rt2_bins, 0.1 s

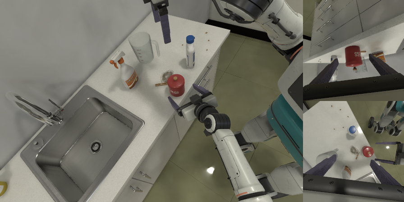R 406 -482 1125, 0 0 -100, 0 100 0, 128. L 397 -305 905, 15 -85 -50, 98 18 0, 115. Camera 501 81 1554, 5 -52 -85, -95 25 -21

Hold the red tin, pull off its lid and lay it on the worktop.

0 128 130 126 128 126 130 80 128 125 126 128 128 128 26
